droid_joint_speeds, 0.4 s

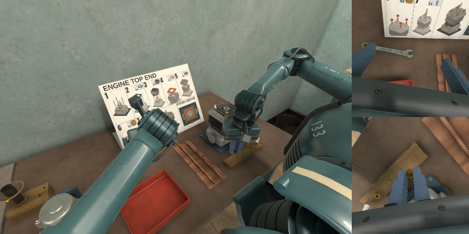R joints 99 18 -100 121 -86 79 -47, 309 -14 67, 0 1 -100, 53 85 0, 11. L joints 113 82 -103 139 -115 64 54, 433 267 183, 69 -13 -71, -18 -98 1, 110. Torso joints 362. Base. Camera 70 389 525, 69 -43 -58, -54 -84 -2

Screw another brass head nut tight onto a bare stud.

[0.26, 0.22, 0.35, -0.10, 0.45, 0.34, -1.52, 0.93, 0.00, 0.00, 0.00, 0.00, 0.00, 0.00, 0.00, 0.00, 0.000, 0.000, 0.000, 0.000]
